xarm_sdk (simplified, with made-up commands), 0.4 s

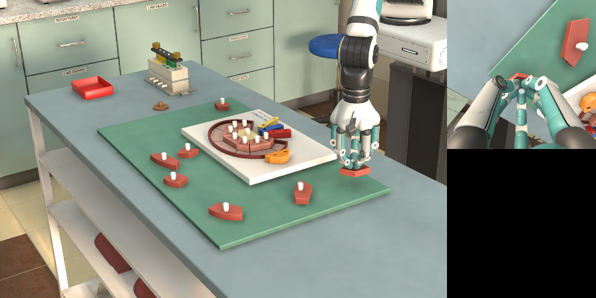R 502 310 912, 0 0 -100, -17 -99 0, 8, tips 0 -12 145, 12 -4 146, 7 10 146, -7 10 146, -11 -4 146. Base. Camera 1436 1347 1586, -45 -79 -42, -86 52 -4
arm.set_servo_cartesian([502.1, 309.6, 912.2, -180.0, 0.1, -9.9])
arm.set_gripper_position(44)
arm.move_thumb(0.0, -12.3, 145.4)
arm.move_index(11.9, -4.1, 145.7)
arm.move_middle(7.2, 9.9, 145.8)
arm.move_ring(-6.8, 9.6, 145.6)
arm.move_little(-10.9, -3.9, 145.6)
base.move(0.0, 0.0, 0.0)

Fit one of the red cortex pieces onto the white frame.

arm.set_servo_cartesian([508.5, 248.6, 946.7, -180.0, 0.1, -16.2])
arm.set_gripper_position(0)
arm.move_thumb(0.0, -8.9, 143.5)
arm.move_index(6.3, -2.5, 142.7)
arm.move_middle(3.7, 4.6, 142.0)
arm.move_ring(-3.5, 4.6, 141.9)
arm.move_little(-5.3, -2.0, 142.5)
